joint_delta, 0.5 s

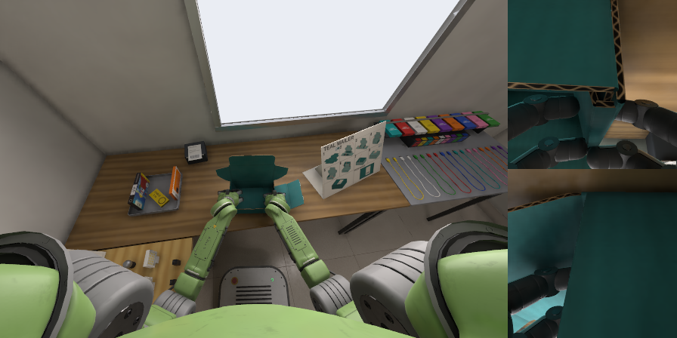R joints -21 -38 58 61 -7 -57 -45, 489 -118 20, 60 -8 -80, 1 100 -9, 0, tips 18 -9 130, 18 5 130, -18 8 130, -18 -7 130. L joints -21 -26 26 92 -1 -64 -44, 495 105 58, 67 2 -75, -3 100 -1, 16, tips 17 15 130, 18 -17 129, -18 -11 129, -18 4 119. Torso joints 780. Base. Camera 98 -2 836, 58 -1 -82, -2 -100 0

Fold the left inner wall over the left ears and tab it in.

R500507499494499497499500t500512490i500485491m500486493r500520484 L518540494446540476479497t500500500i500503499m500506499r500505514 T498 B500500500
